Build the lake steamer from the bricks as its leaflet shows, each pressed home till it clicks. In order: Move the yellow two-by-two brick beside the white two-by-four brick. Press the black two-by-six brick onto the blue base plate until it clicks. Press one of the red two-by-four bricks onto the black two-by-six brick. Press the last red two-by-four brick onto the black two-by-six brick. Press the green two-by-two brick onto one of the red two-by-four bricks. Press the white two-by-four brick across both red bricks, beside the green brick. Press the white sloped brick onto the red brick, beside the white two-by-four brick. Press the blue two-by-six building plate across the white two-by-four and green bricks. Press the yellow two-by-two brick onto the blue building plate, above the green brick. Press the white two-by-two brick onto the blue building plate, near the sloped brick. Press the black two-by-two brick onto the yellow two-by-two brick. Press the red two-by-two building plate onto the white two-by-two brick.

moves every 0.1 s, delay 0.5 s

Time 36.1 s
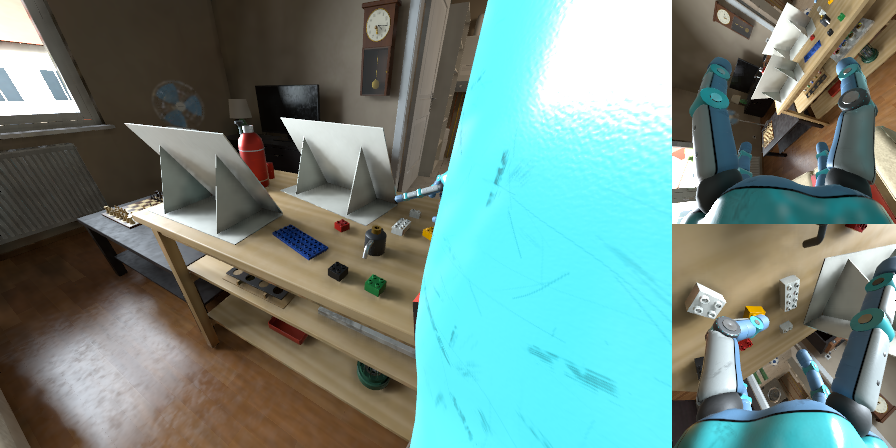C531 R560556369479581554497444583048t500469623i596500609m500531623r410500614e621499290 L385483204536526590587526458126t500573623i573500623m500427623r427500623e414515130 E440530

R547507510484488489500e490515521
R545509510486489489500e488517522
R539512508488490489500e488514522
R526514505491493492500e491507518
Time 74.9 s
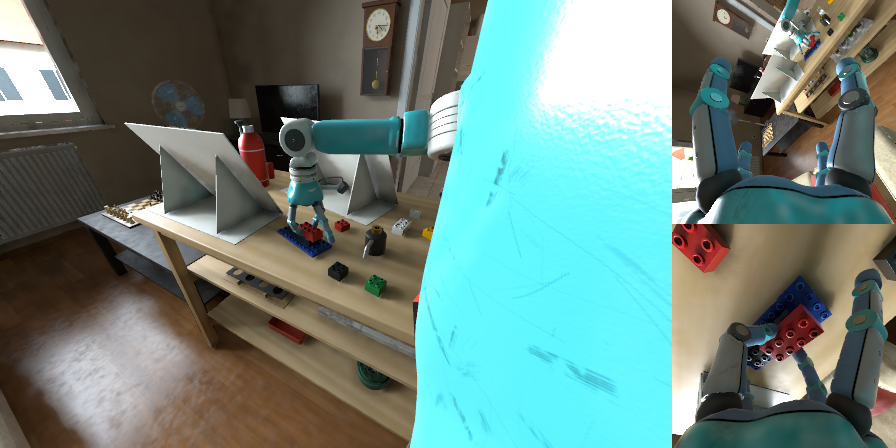C531 R479571370501600499429500430025t500482622i585500617m500521623r417500619e549512352 L385483204536526590587526458126t500573623i573500623m500427623r427500623e414515130 E440530

hold
hold
R500499499
R499500498
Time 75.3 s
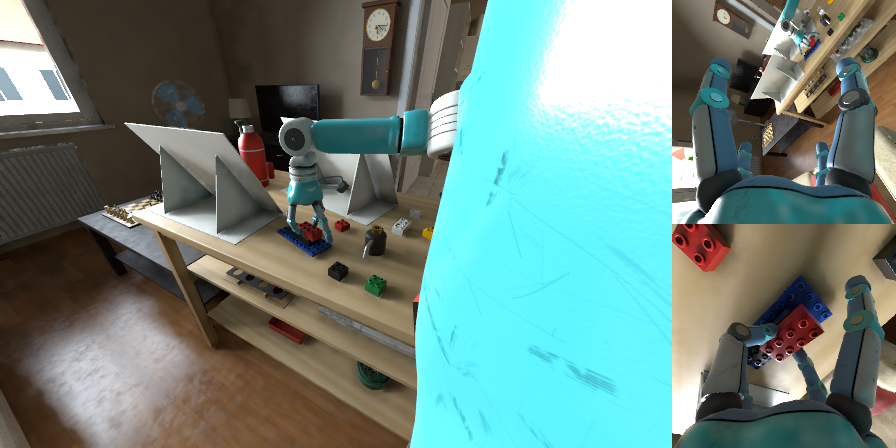C531 R479571370501600499429500430025t500483622i579500620m500521623r415500618e549511352 L385483204536526590587526458126t500573623i573500623m500427623r427500623e414515130 E440530

R500500499
R502500500
R503500502
R502499502
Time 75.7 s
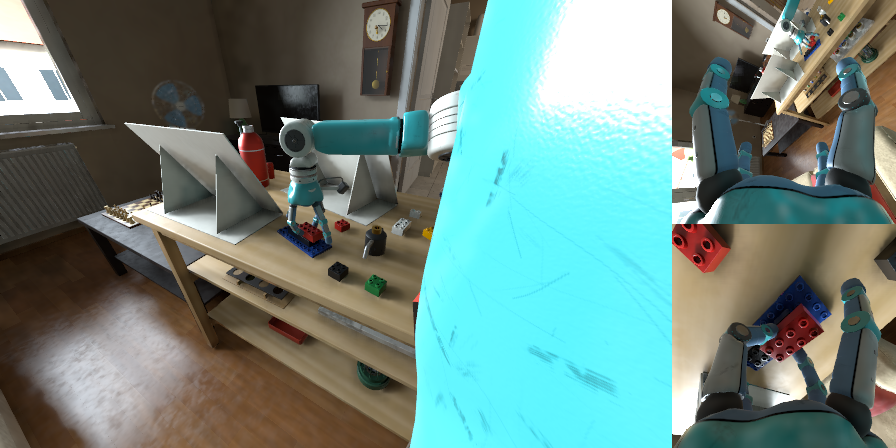C531 R479571370501600499429500430025t500483622i576500622m500521623r415500618e549512351 L385483204536526590587526458126t500573623i573500623m500427623r427500623e414515130 E440530

R500499501
R499500500
R499503499
R500507499
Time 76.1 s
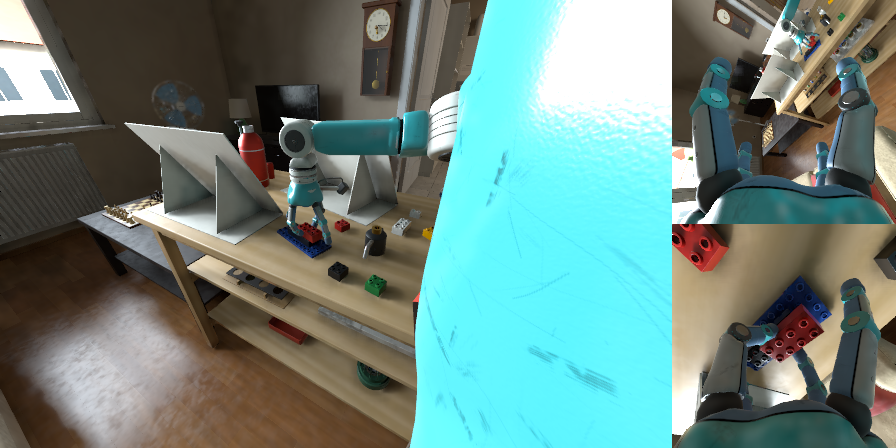C531 R479571370501600499429500430025t500483622i576500622m500521623r415500618e549512351 L385483204536526590587526458126t500573623i573500623m500427623r427500623e414515130 E440530

R501513499
R501517498
R501515498
R501513499
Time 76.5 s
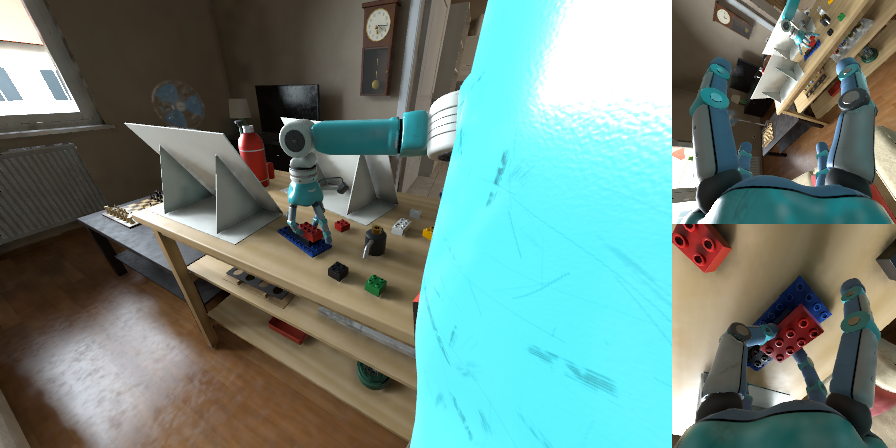C531 R479571370501600500429500430025t500483622i576500622m500521623r415500618e549512352 L385483204536526590587526458126t500573623i573500623m500427623r427500623e414515130 E440530

R501506499
R502499499
R501499499
R501499499
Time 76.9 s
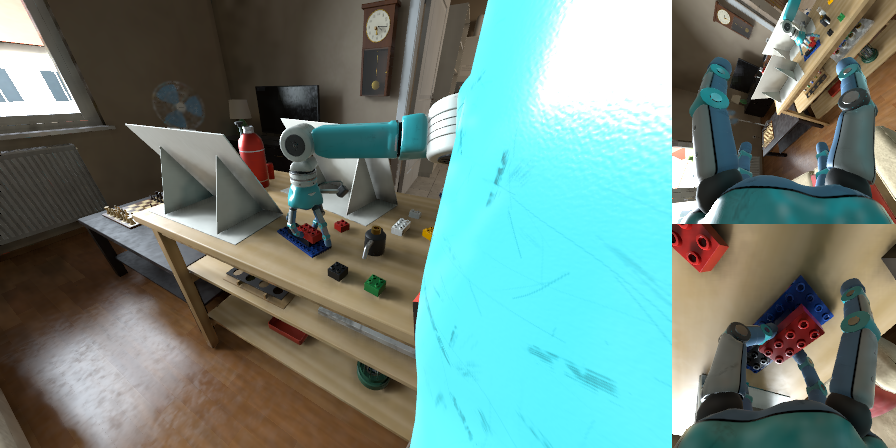C531 R479573371500600500429500430024t500482622i576500622m500520621r415500618e548513352 L385483203536526590587527458126t500573623i573500623m500427623r427500623e414515130 E440530

hold
hold
hold
hold
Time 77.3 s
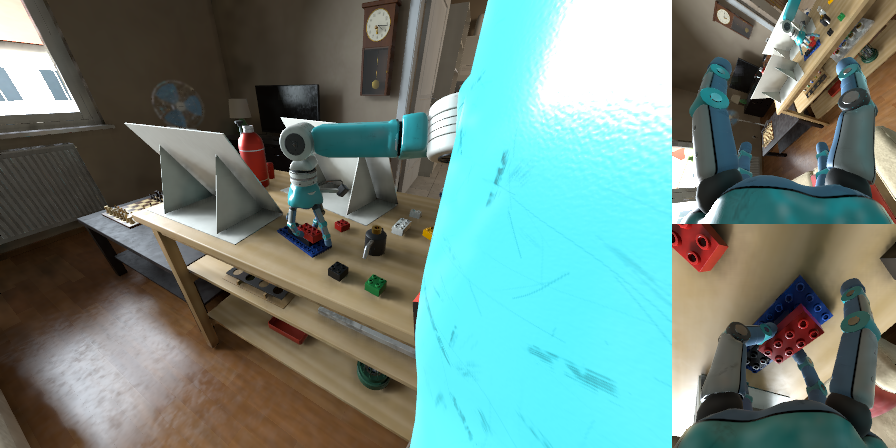C531 R479573370501600500429500430025t500481623i576500622m500520621r415500618e549512351 L385483204536526590587526458126t500573623i573500623m500427623r427500623e414515130 E440530

Rt500515493m500480490
Rt500499500m500499500
Rt500498500m500501500
R501500500t500498500m500502500
Rt500497500m500503500
Rt500491499i506500497m500508500r497500498
Rt500491500i512500493m500510501r495500496
Rt500494500i514500491m500507501
Ri511500493m500503501
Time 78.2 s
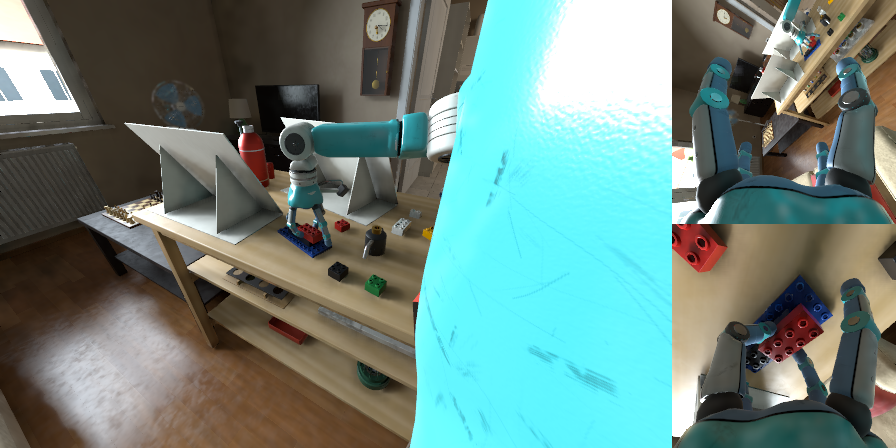C531 R479573370501600499429500430029t500479623i576500622m500521622r415500618e549512351 L385483204536526590587526458126t500573623i573500623m500427623r427500623e414515130 E440530

Ri509500493r491500492
Ri507500495
Ri505500496
hold
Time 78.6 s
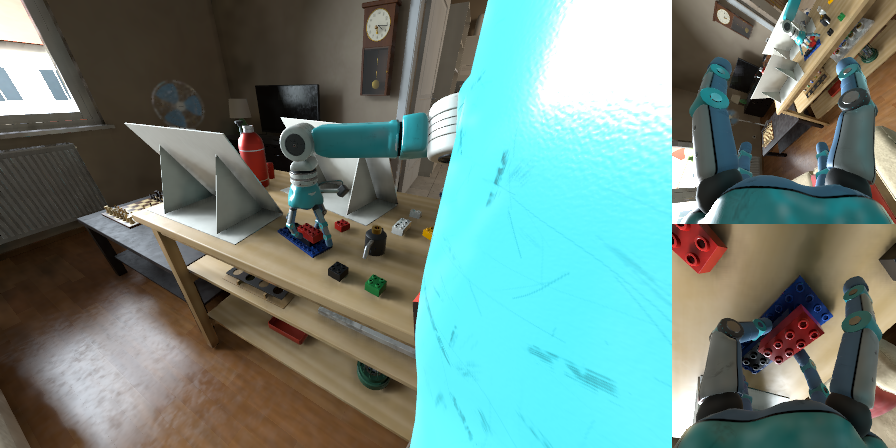C531 R479573370501600499429500430041t500472623i580500620m500527622r413500617e549512351 L385483204536526590587526458126t500573623i573500623m500427623r427500623e414515130 E440530

Ri501500499
Ri502500498
R500492500
R500481500
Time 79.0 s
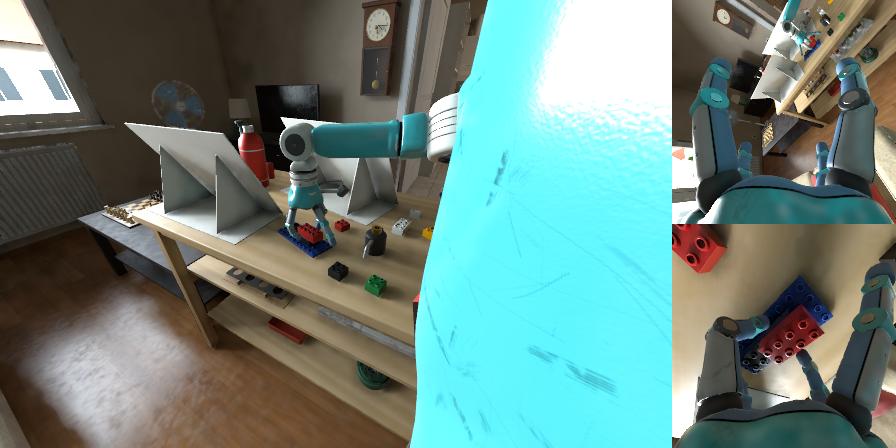C531 R479573370501600499429500430047t500470623i594500610m500530623r410500614e549512351 L385483204536526590587526458126t500573623i573500623m500427623r427500623e414515130 E440530

R506469498
R515461494
R527464489500499500500
R539476485499498500500e541484498
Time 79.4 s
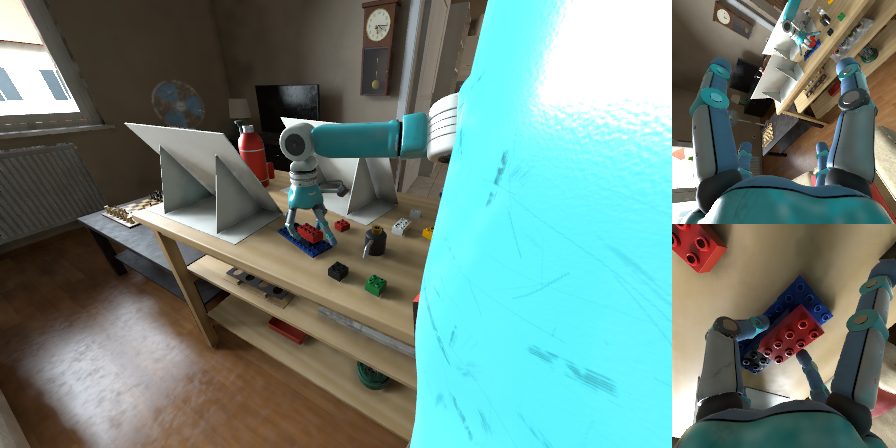C531 R479573370501600499429500430047t500470623i594500610m500530623r408500612e549512351 L385483204536526590587526458126t500573623i573500623m500427623r427500623e414515130 E440530

R548487482499498500500
R551494481499498499500
R550498481499497499500
R550499481
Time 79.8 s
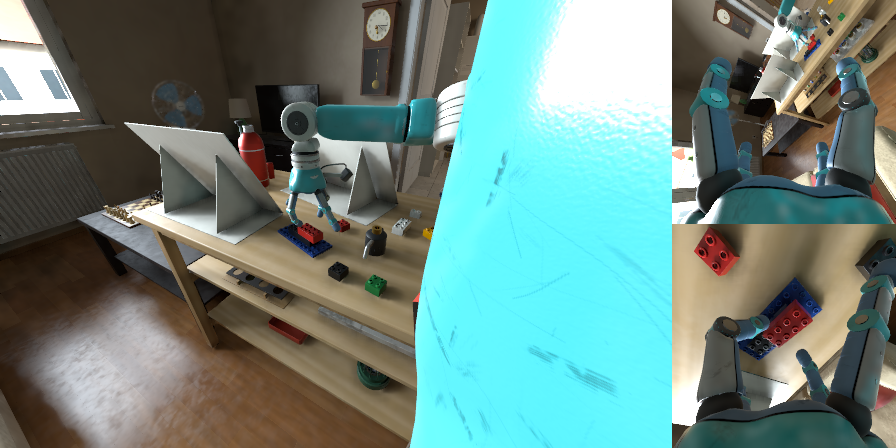C531 R482561369501600500429500430047t500470623i595500610m500530623r408500612e553507353 L385483204536526590587526458126t500573623i573500623m500427623r427500623e414515130 E440530

R550499481500498500500e546474480
R551499481499498499500e545478475
R551499481499498499500e544481470
R551500480499497499500e542486465
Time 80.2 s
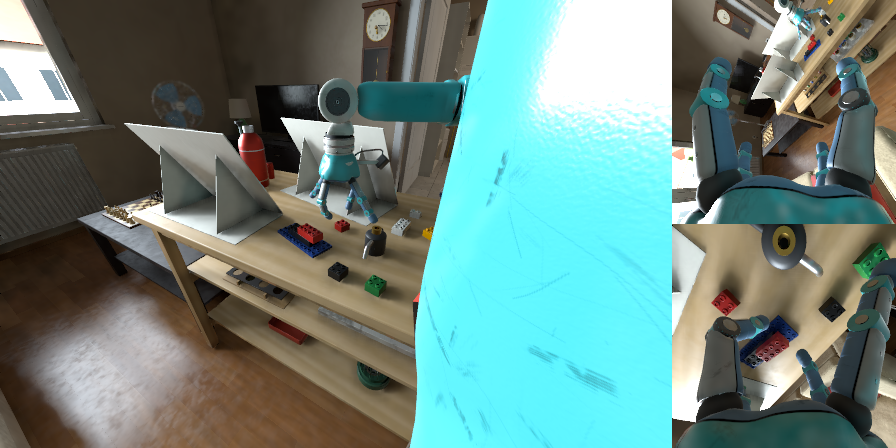C531 R502555362501600499431500428047t500470623i595500610m500530623r408500612e573499351 L385483204536526590587526458126t500573623i573500623m500427623r427500623e414515130 E440530

R552500480e540491459
R552499481500498499500e540500450
R552500481500498499500e537513440
R552503481499498499500e530522433
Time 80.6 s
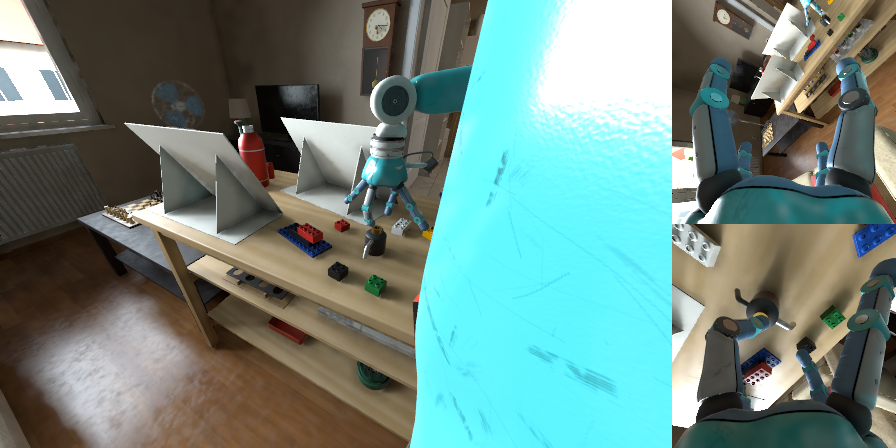C531 R523555354501600499433500425047t500470623i595500610m500530623r408500612e593487343 L385483204536526590587526458126t500573623i573500623m500427623r427500623e414515130 E440530

R547511483499498499500e520528434
R538521486500498499500e507533443
R524526490500498499500e498534458
R511525495e492532475
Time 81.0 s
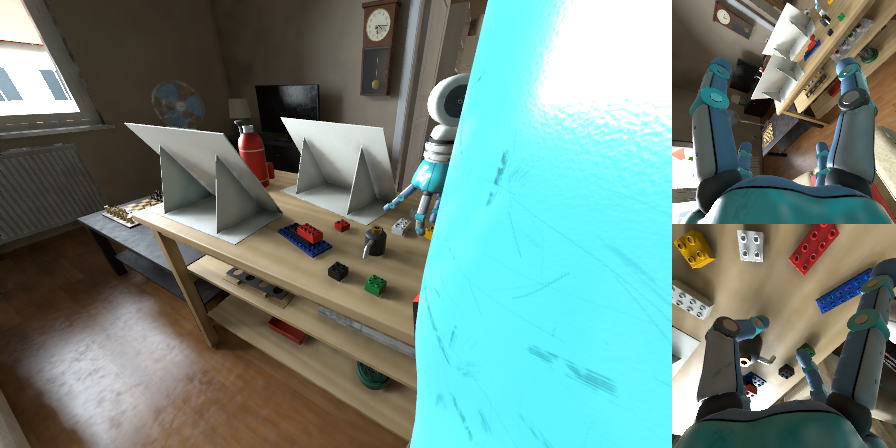C531 R546555346502600498436500423047t500470623i595500610m500530623r408500612e612483324 L385483204536526590587526458126t500573623i573500623m500427623r427500623e414515130 E440530

R502518499e492523488
R500508500e496510496
R500501500
hold
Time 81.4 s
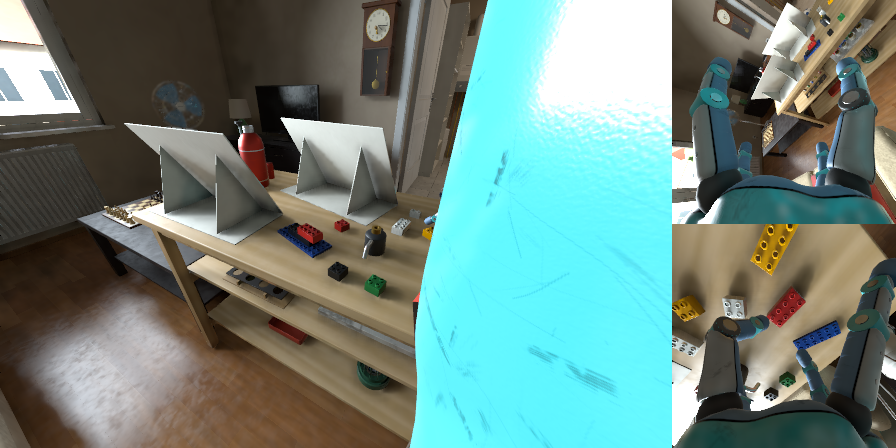C531 R566560339502600498438500421047t500470623i595500610m500530623r408500612e621495296 L385483204536526590587526458126t500573623i573500623m500427623r427500623e414515130 E440530

hold
R498506500500499500500
R497514499500498500500
R498519499
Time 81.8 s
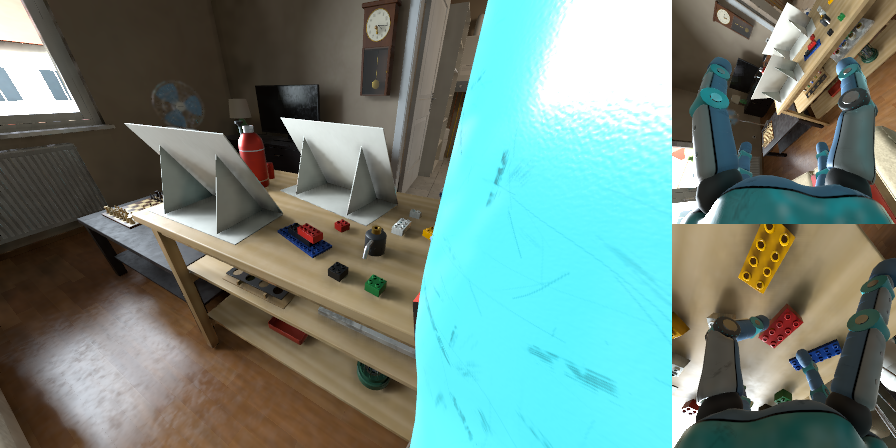C531 R568568337503600498439500421047t500470623i595500610m500530623r408500612e619505289 L385483204536526590587526458126t500573623i573500623m500427623r427500623e414515130 E440530

R499519500500499500500
R500515500
R500510500
R500505500
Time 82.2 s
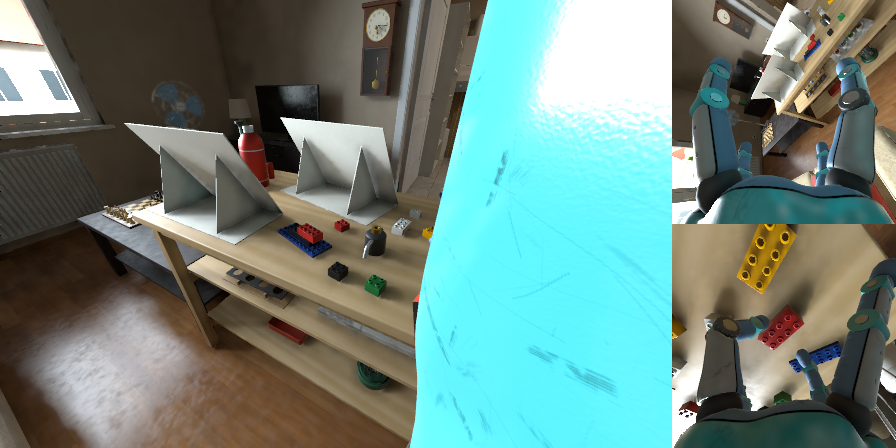C531 R568570337503600498440500420047t500470623i595500610m500530623r408500612e618505289 L385483204536526590587526458126t500573623i573500623m500427623r427500623e414515130 E440530

hold
hold
hold
Rt500508500i502500498m500492500
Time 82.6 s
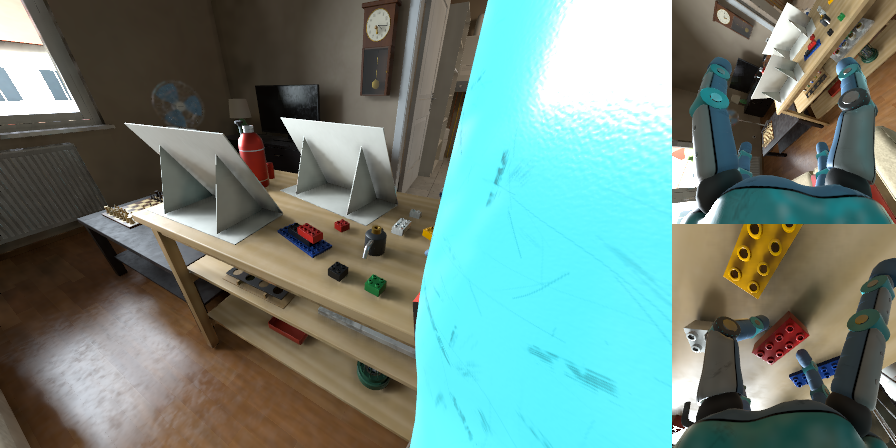C531 R567578337503600497441500419047t500470623i595500610m500530623r408500612e617508289 L385483204536526590587526458126t500573623i573500623m500427623r427500623e414515130 E440530

Rt500512500m500488500
Rt500512500m500488500
Rt500503499i501500499m500494498
Rt500512494i499500500m500482491r498500498
Rt500521488i498500502m500470481r501500500
Rt500526484i496500504m500466476r503500502
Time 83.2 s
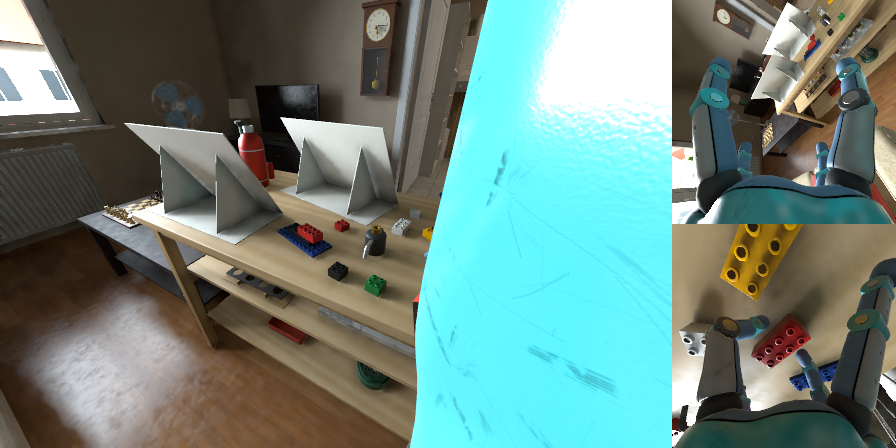C531 R567579337503600497441500419041t500473623i595500610m500528623r408500612e616509289 L385483204536526590587526458126t500573623i573500623m500427623r427500623e414515130 E440530

Rt500525484i495500504m500466476r503500503
Rt500525484i495500504r502500502
Ri495500503m500465476r501500501
Rr502500501
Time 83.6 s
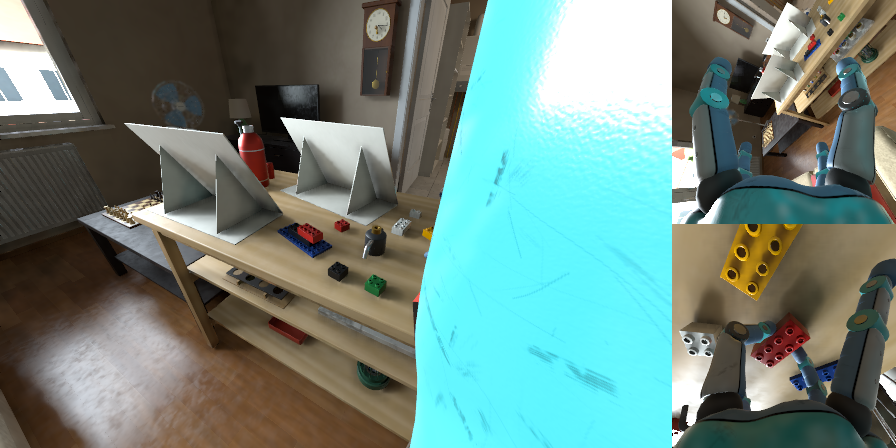C531 R567579337503600497441500419028t500479623i594500611m500520623r408500612e616509289 L385483204536526590587526458126t500573623i573500623m500427623r427500623e414515130 E440530

Ri505500495r494500496
Ri509500493r495500496
Ri511500491r493500494
Ri509500492r493500493
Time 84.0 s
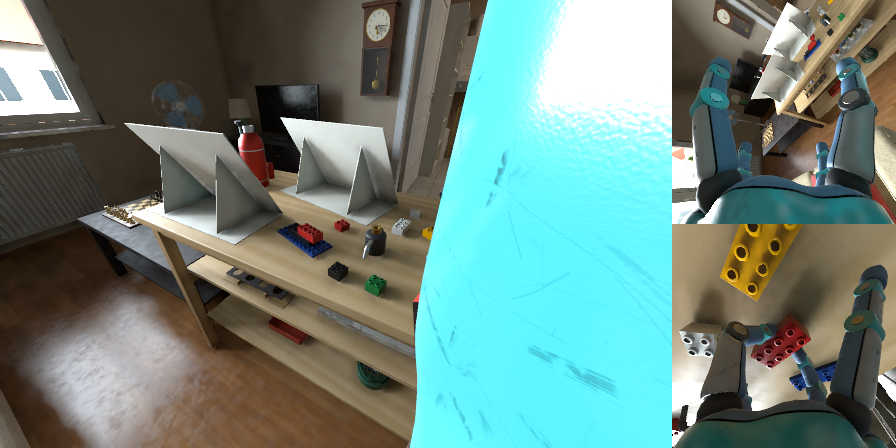C531 R567579337503600497441500419025t500481622i589500615m500520622r413500616e616509289 L385483204536526590587526458126t500573623i573500623m500427623r427500623e414515130 E440530

Rr492500493
hold
hold
hold
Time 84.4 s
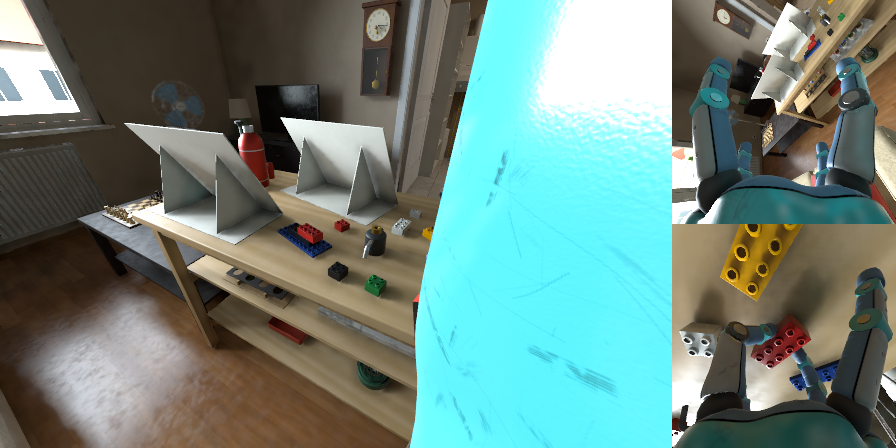C531 R567579337503600497441500419025t500481622i591500613m500520622r410500614e616509289 L385483204536526590587526458126t500573623i573500623m500427623r427500623e414515130 E440530

hold
hold
R501487500
R501474501499502500500e504492502
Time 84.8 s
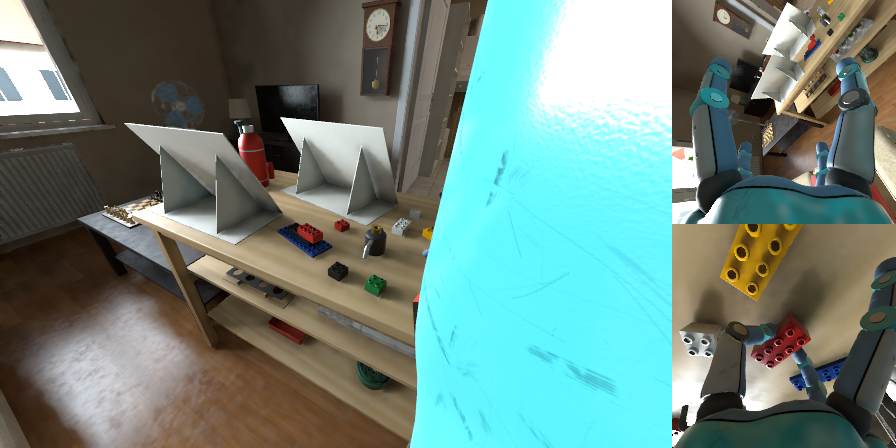C531 R567579337503600497441500419025t500481622i596500608m500520622r403500608e616509289 L385483204536526590587526458126t500573623i573500623m500427623r427500623e414515130 E440530

R498462503e504489507
R491455505499502500500e503489514
R479459509499502500500
R467468514499503501500
R458480517
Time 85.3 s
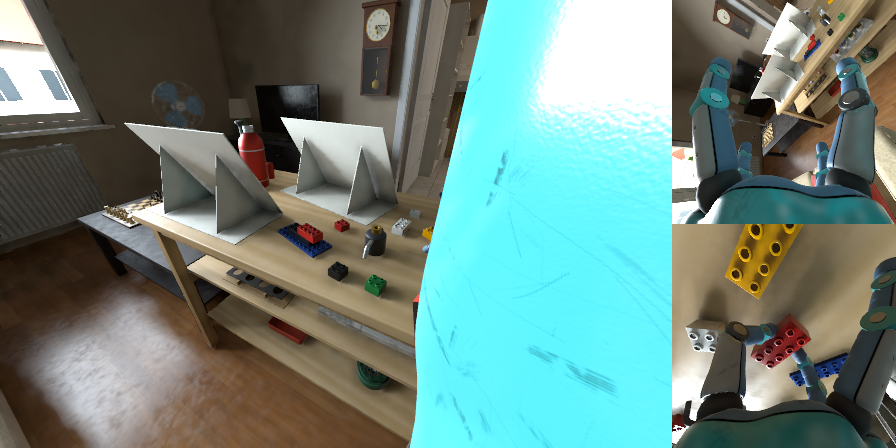C531 R567573338503600497440499420025t500481622i595500608m500520622r402500606e617507290 L385482204536526590587526458126t500573623i573500623m500427623r427500623e414515130 E440530

R454491519500502501500e477502553
R453496519500502501500e476492556
R454498519500502501500e472491552
R454499519500502502500
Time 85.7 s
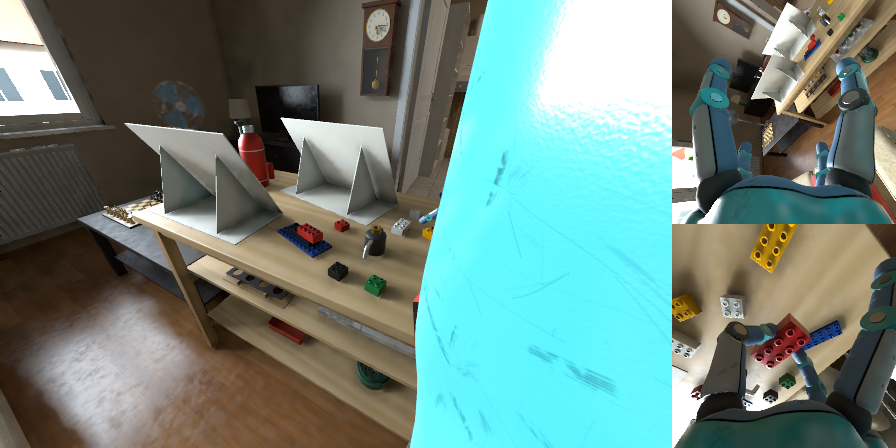C531 R561558340503600496438499421025t500481622i595500608m500520622r402500606e618504296 L385483204536526590587526458126t500573623i573500623m500427623r427500623e414515130 E440530

R454499519500502502500
R454500520500502501500
R454500520500503501500
R454500521501503502500
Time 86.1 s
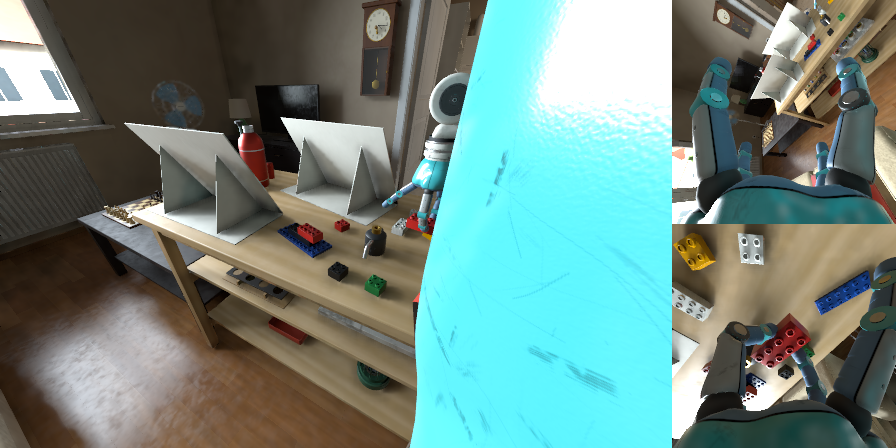C531 R541554348502600496436498423025t500481622i595500608m500520622r402500606e608504319 L385483204536526590587526458126t500573623i573500623m500427623r427500623e414515130 E440530

R455500521501502501500e456513520
R455500521501502501500
R454500521501502501500
R455500522501503501500
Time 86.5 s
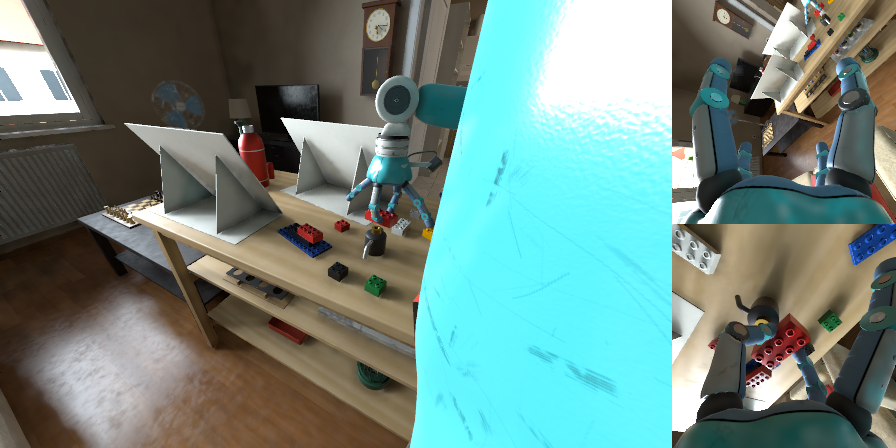C531 R521555357500600495433497426025t500481622i595500608m500520622r402500606e592506336 L385483204536526590587526458126t500573623i573500623m500427623r427500623e414515130 E440530

R455501522
R455503522501502500500
R457507521501502500500
R463516518501502500500
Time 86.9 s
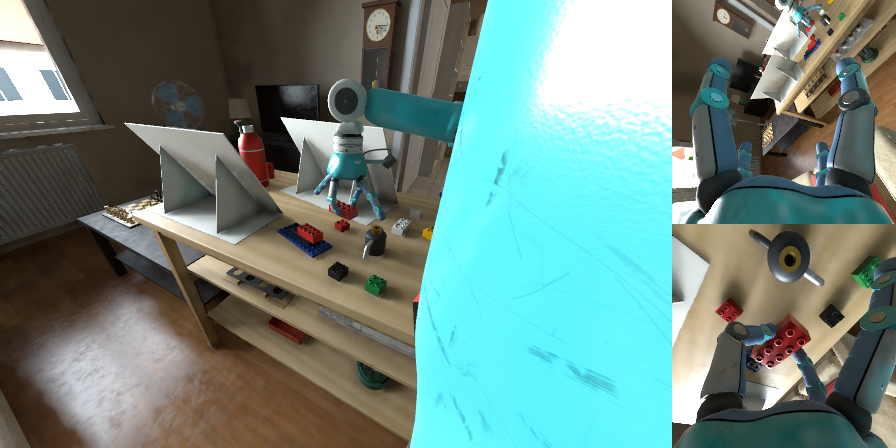C531 R498555367499600496430497428025t500481622i595500608m500520622r402500606e567512348 L385483204536526590587526458126t500573623i573500623m500427623r427500623e414515130 E440530

R472524514502502500500
R483525508502500499500
R492521504502499498500
R497511502502499499500
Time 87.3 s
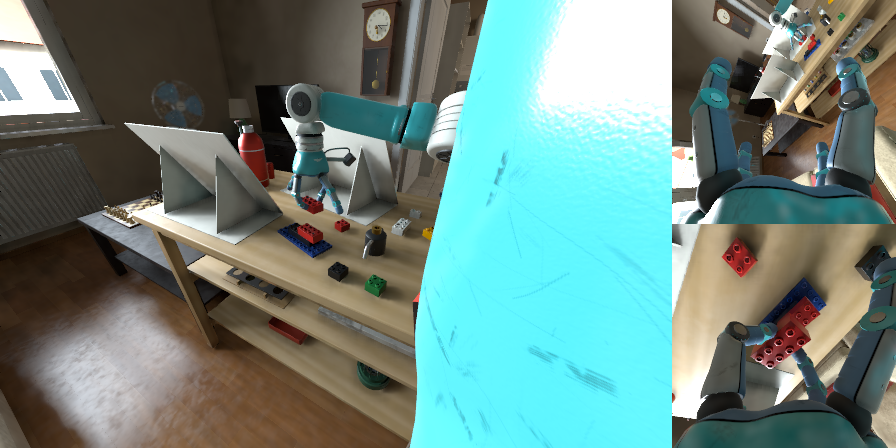C531 R480557376499600497428497430025t500481622i595500608m500520622r402500606e550512351 L385483204536526590587526458126t500573623i573500623m500427623r427500623e414515130 E440530

R499502500
hold
hold
R505502496
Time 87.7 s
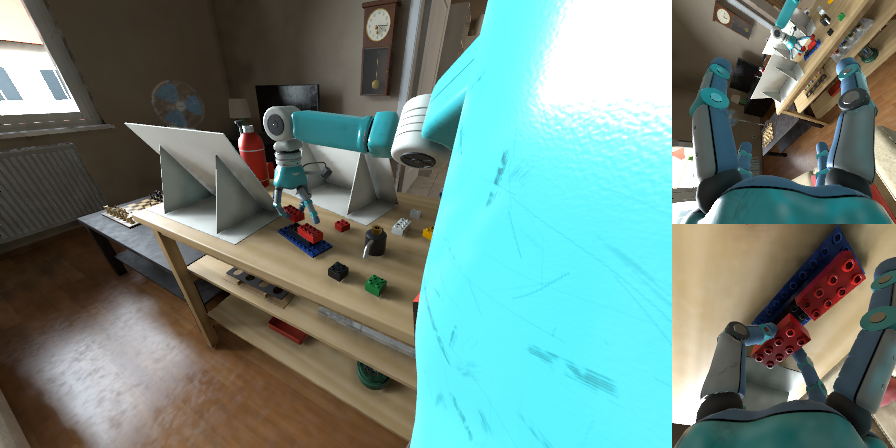C531 R469567381501600498427499431025t500481622i595500608m500520622r402500606e535514350 L385483204536526590587526458126t500573623i573500623m500427623r427500623e414515130 E440530

R508504492499499500500
R507503493
R504502496
R502502498
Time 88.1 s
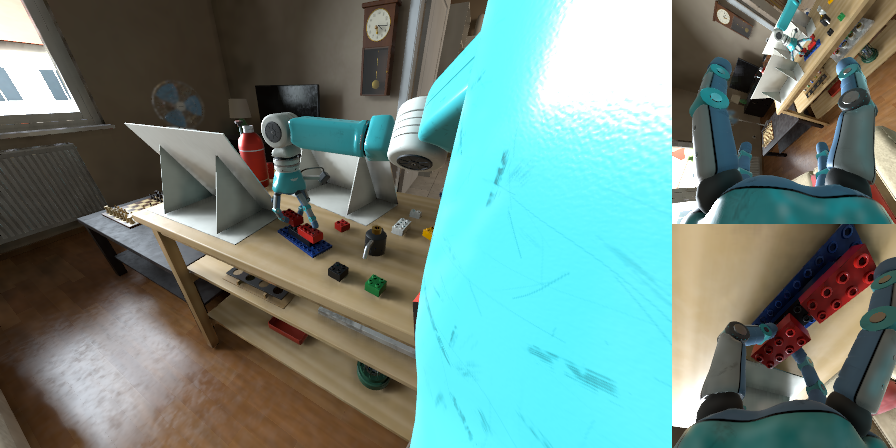C531 R468569381501600500428500431025t500481622i595500608m500520622r402500606e533514349 L385483204536526590587526458126t500573623i573500623m500427623r427500623e414515130 E440530

R501502499
R501501499
hold
hold
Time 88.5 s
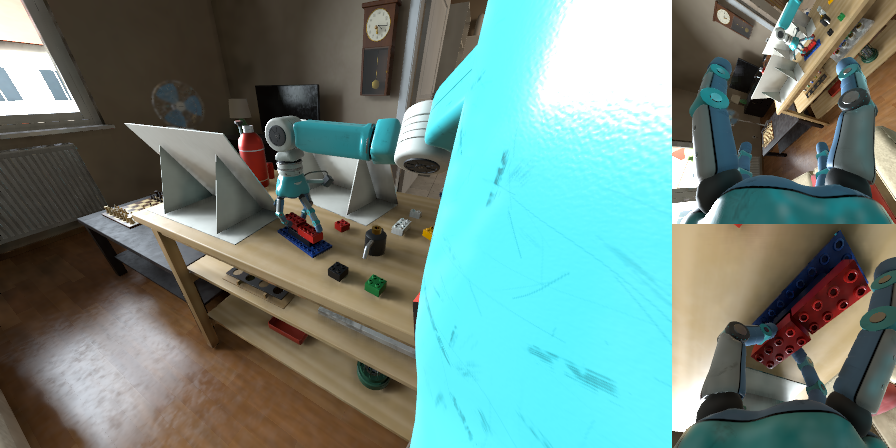C531 R470571379501600499429500430025t500481622i595500608m500520622r402500606e536516349 L385483204536526590587526458126t500573623i573500623m500427623r427500623e414515130 E440530

R500500500
R499500500
R499500499
R501500499
R502500499
R503500500
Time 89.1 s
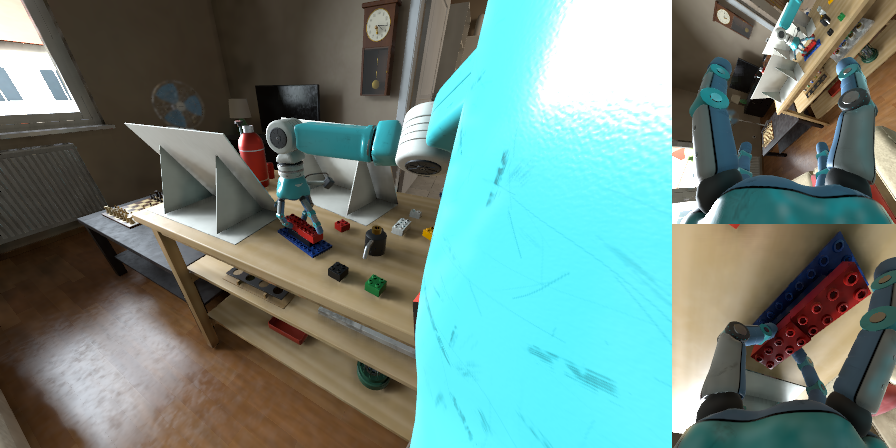C531 R471571379501600499429500430025t500481622i595500608m500520622r402500606e536516349 L385483204536526590587526458126t500573623i573500623m500427623r427500623e414515130 E440530

R502500501
R500501501
R500504500
R500508499
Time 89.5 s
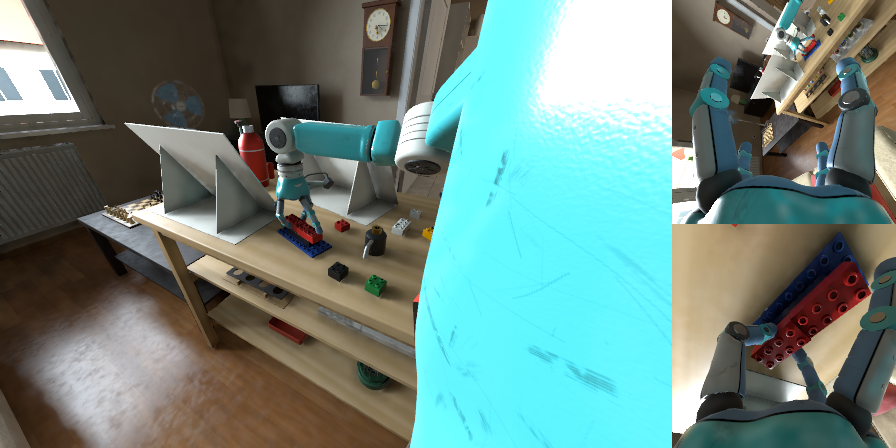C531 R470572379501600499429500430025t500482622i595500608m500520622r402500606e536516349 L385483204536526590587526458126t500573623i573500623m500427623r427500623e414515130 E440530

R501514499
R501518499
R501516499
R501514499
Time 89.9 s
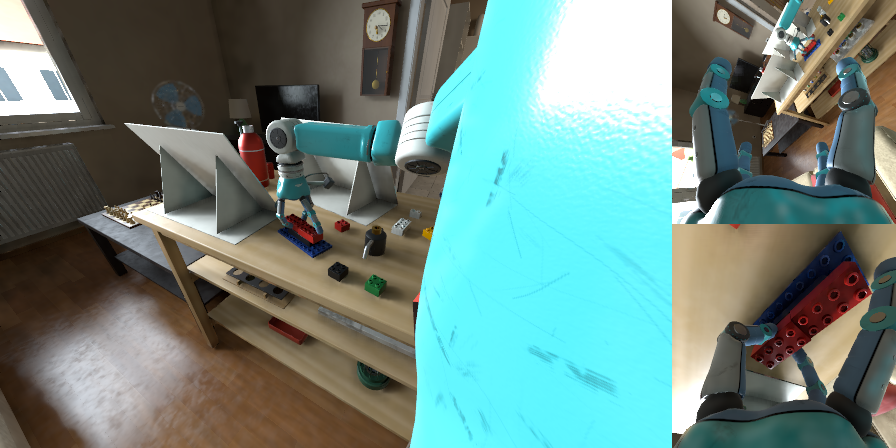C531 R470572379501600499429500430025t500482622i595500608m500520622r402500606e536516349 L385483204536526590587526458126t500573623i573500623m500427623r427500623e414515130 E440530

R501505499
R501499499
R501499499
R501499499
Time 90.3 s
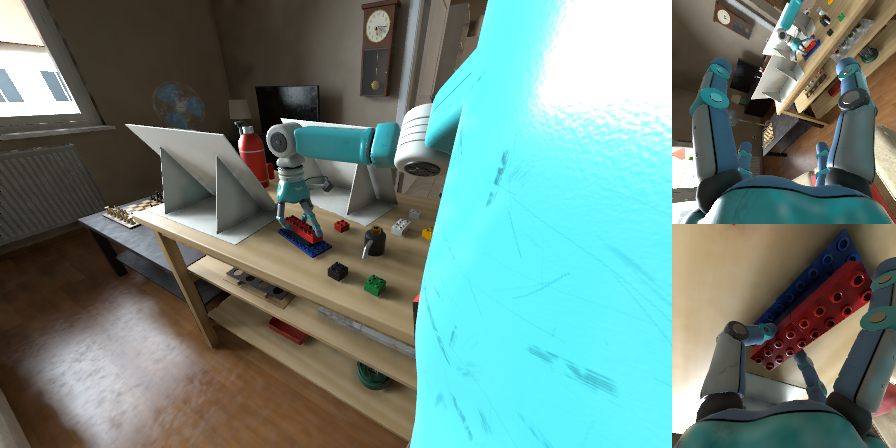C531 R470574379500600499429500430024t500481622i595500608m500519621r402500606e535517349 L385483203536526590587527458126t500573623i573500623m500427623r427500623e414515130 E440530

hold
hold
hold
hold
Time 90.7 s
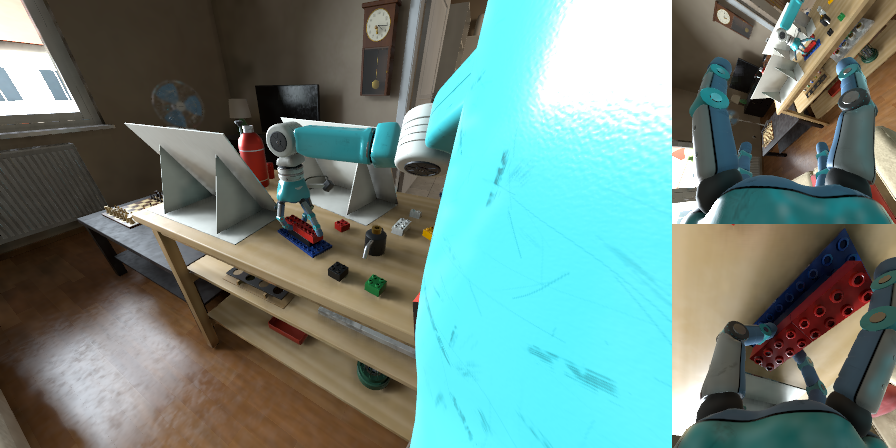C531 R470573379501600499429500430025t500481622i595500608m500519622r402500606e536517348 L385483204536526590587526458126t500573623i573500623m500427623r427500623e414515130 E440530

Rt500513494i501500499m500480491
Rt500499500i501500500m500499500
Rt500498500i501500500m500501500
Rt500498500i499500500m500502500
Rt500497500i499500500m500503500
Rt500493500i499500500m500507500
Rt500493500m500509500r501500501
Rt500494501i500500501m500507501
Rr502500502
Ri500500501
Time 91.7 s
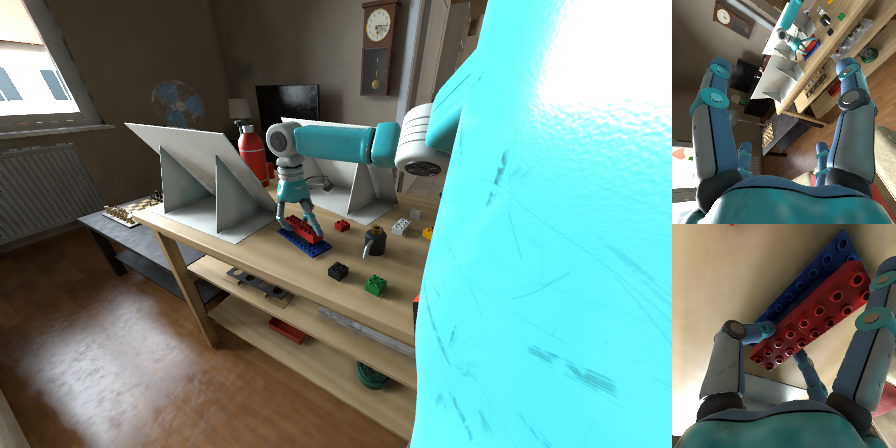C531 R470573379501600499429500430030t500478622i596500608m500522622r402500606e536517348 L385483204536526590587526458126t500573623i573500623m500427623r427500623e414515130 E440530

Ri501500500
hold
hold
R501487500
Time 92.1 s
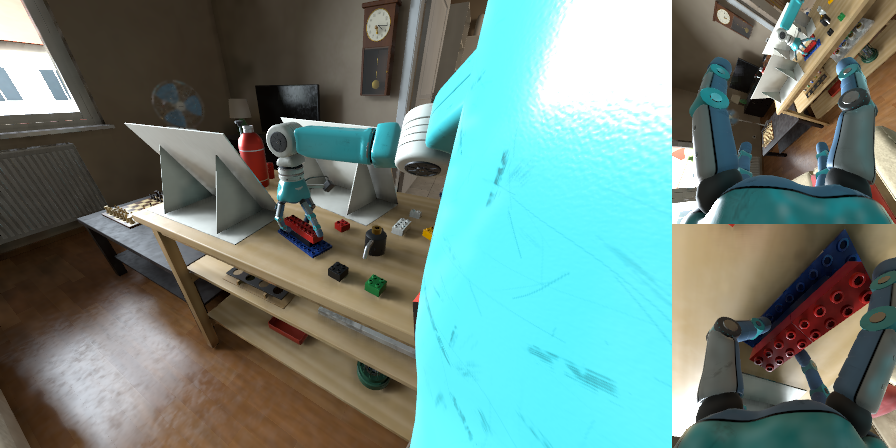C531 R471573379501600499429500430044t500471622i595500609m500529623r402500607e536517348 L385483204536526590587526458126t500573623i573500623m500427623r427500623e414515130 E440530

R501474499500501500500
R506464493500507500500i502500498
R513461486499515500500
R523469477499522501500
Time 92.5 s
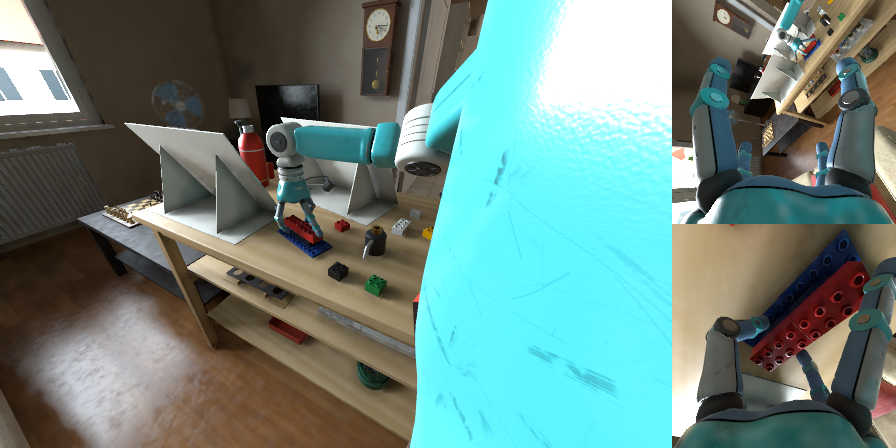C531 R471573379501600499429500430047t500470623i595500609m500530623r404500608e536517348 L385483204536526590587526458126t500573623i573500623m500427623r427500623e414515130 E440530

R531480469499526501500e541495501
R535490465499528501500e547490501
R536496464498529501500e547488498
R536499462498529501500e545494492
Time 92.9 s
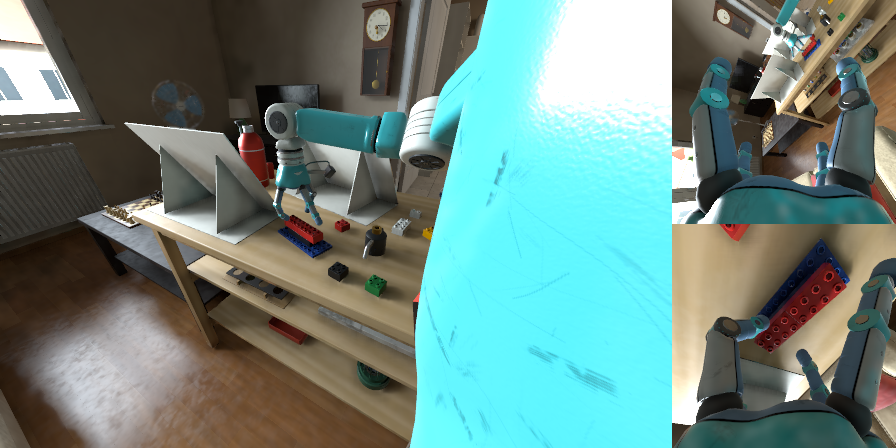C531 R473562377501600499423500436047t500470623i595500610m500530623r404500608e538514350 L385483204536526590587526458126t500573623i573500623m500427623r427500623e414515130 E440530

R536499463499529501500e542501485
R536499463499529501500e540506480
R536499463499529501500
R536502463499529501500
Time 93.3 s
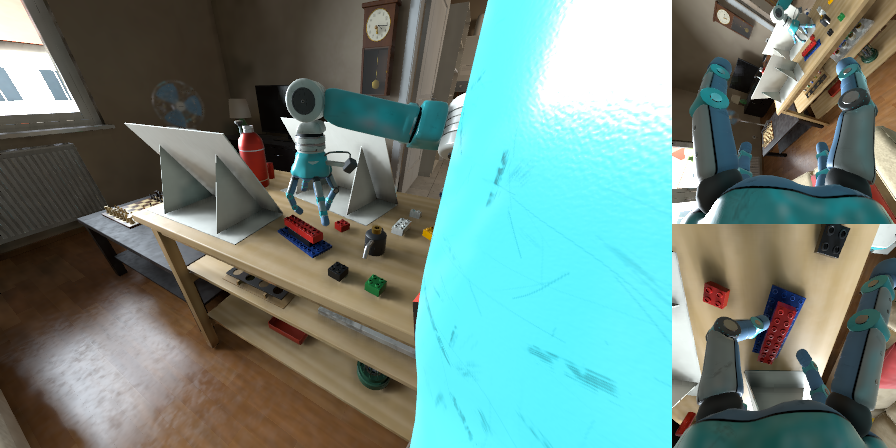C531 R486555363499600498405498470047t500470623i595500610m500530623r404500608e555512351 L385483204536526590587526458126t500573623i573500623m500427623r427500623e414515130 E440530

R535506464500528501500
R529516471500527501500
R522524478500524501500
R513526487500514500500
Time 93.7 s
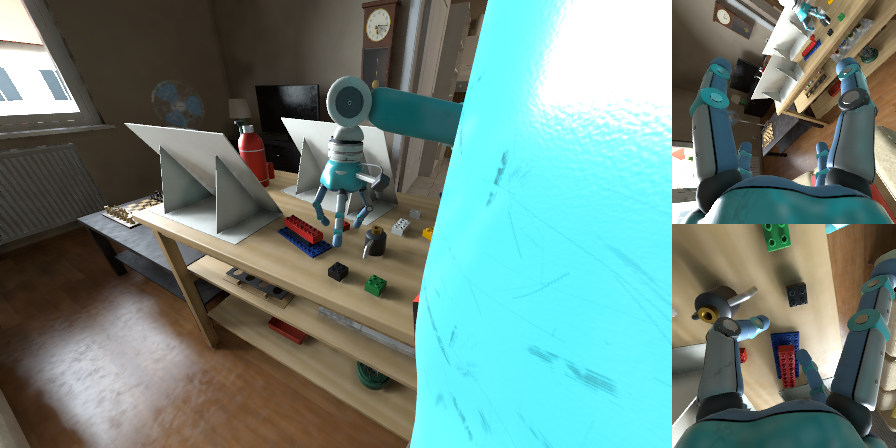C531 R502555347496600498401496514047t500470623i595500610m500530623r404500608e574511345 L385483204536526590587526458126t500573623i573500623m500427623r427500623e414515130 E440530

R504522496500505500500
R501512500
R500503500
hold
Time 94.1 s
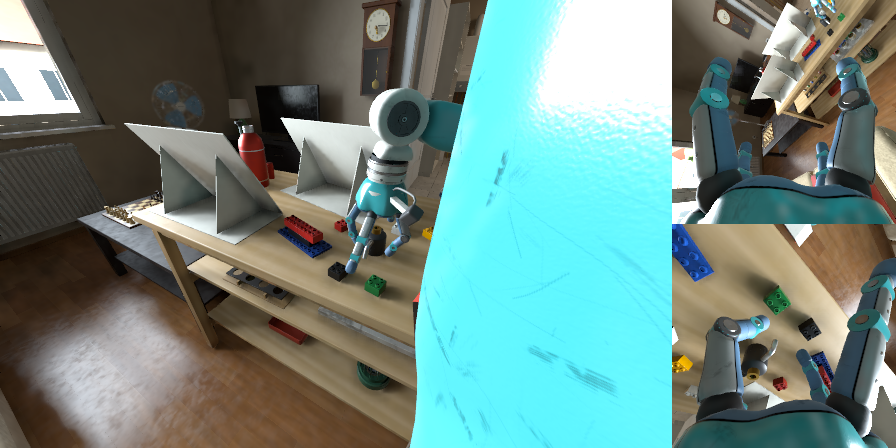C531 R517562333493600500418494557047t500470623i595500610m500530623r404500608e593516328 L385483204536526590587526458126t500573623i573500623m500427623r427500623e414515130 E440530

hold
R499506499
R499514498
R499517498500501500500
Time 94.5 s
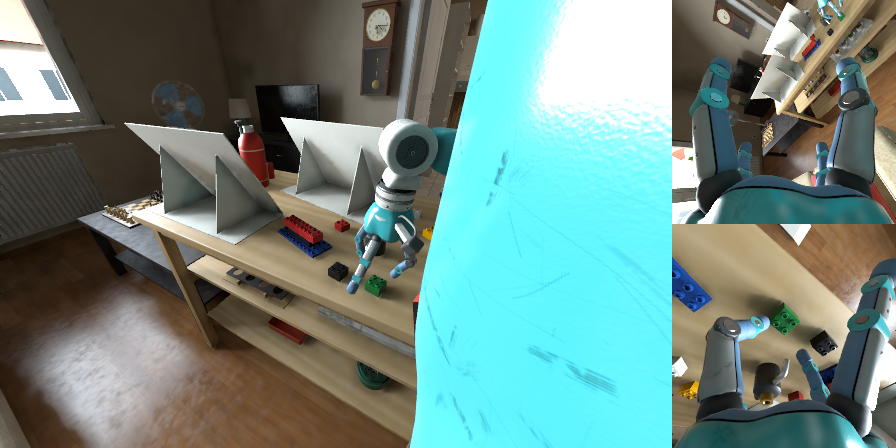C531 R518568332493600500421494560047t500470623i595500610m500530623r404500608e594518325 L385483204536526590587526458126t500573623i573500623m500427623r427500623e414515130 E440530

R500517498
R500515499
R500511500
R500505500
hold
